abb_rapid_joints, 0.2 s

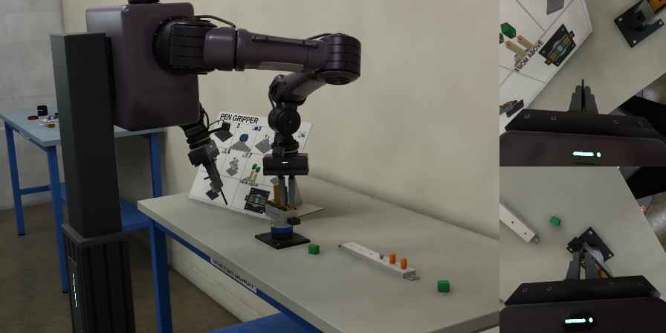R joints 83 25 -108 108 -72 -13 119, 372 -64 115, 0 -1 -100, -80 60 0, 9. L joints 79 84 -120 133 -36 -25 -100, 320 235 110, 25 -23 -94, -65 -76 1, 5. Torso joints 830. Base. Camera -551 -1636 621, 45 86 -22, 88 -47 -5
T_ROB_R: MoveAbsJ [82.6,25.0,-107.7,107.9,-72.3,-12.9,119.1], vmax, fine, tool0;
T_ROB_R: g_MoveTo 9.0;
T_ROB_L: MoveAbsJ [79.0,84.4,-120.1,132.8,-35.7,-25.2,-100.0], vmax, fine, tool0;
T_ROB_L: g_MoveTo 4.6;
Set_torso [829.5];
Set_base [0.0,0.0,0.0];

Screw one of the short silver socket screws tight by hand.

T_ROB_R: MoveAbsJ [82.6,24.9,-107.8,107.7,-72.3,-12.8,119.1], vmax, fine, tool0;
T_ROB_R: g_MoveTo 24.0;
T_ROB_L: g_MoveTo 0.3;
Set_base [-0.1,-0.1,0.0];
